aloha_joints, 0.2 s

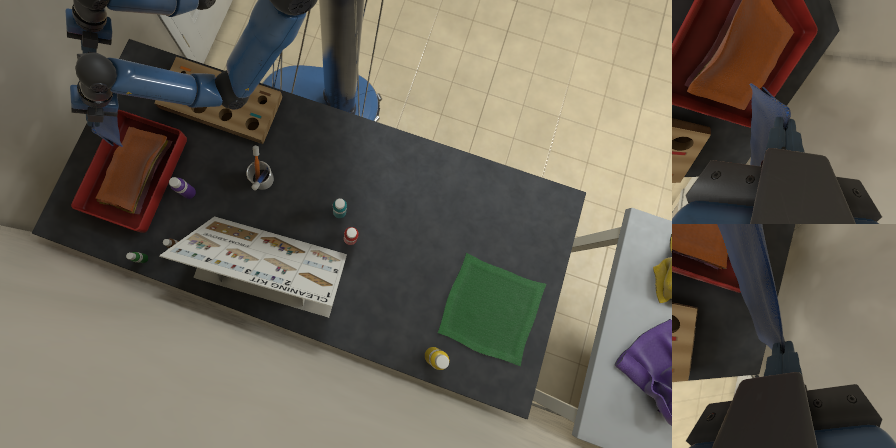R joints -26 28 110 -21 -110 -63, 596 -50 228, 52 -12 -84, 82 -19 54, 4. L joints -6 29 109 4 -105 85, 642 144 228, 52 -13 -84, 82 -20 54, 5. Torso joints 645. Base. Camera 239 803 1188, -7 -16 -98, -92 39 0
[-0.097, 0.498, 1.902, 0.078, -1.835, 1.476, 0.05, -0.450, 0.488, 1.919, -0.366, -1.921, -1.104, 0.05, 0.645, 0.000, 0.000, 0.000]

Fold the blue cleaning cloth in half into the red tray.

[-0.039, 0.546, 1.811, 0.150, -1.804, 1.368, 0.00, -0.502, 0.534, 1.833, -0.431, -1.922, -0.993, 0.00, 0.645, 0.000, 0.000, 0.000]
